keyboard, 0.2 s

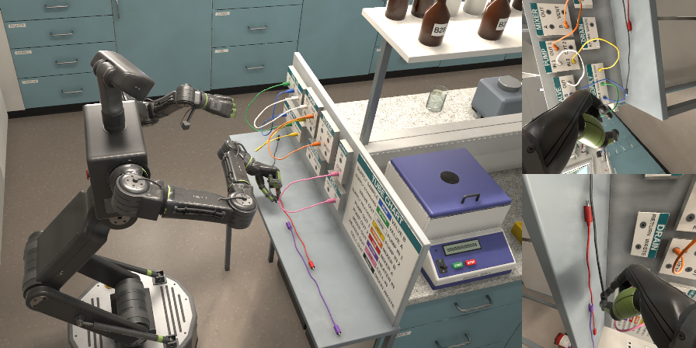R 143 1312 1394, 42 60 -68, 86 -1 51, 2, tips 16 34 124, 16 57 126, 6 45 63, -10 43 56, -22 42 51. L -38 1226 1754, 29 60 75, -93 0 36, 12, tips 15 -28 124, 15 -66 126, 7 -43 74, -10 -40 66, -22 -39 60. Base. Camera 1373, 5 66 75, 100 -7 0

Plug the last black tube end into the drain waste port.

R> a6 r2 s15 e2 x1 L> x1
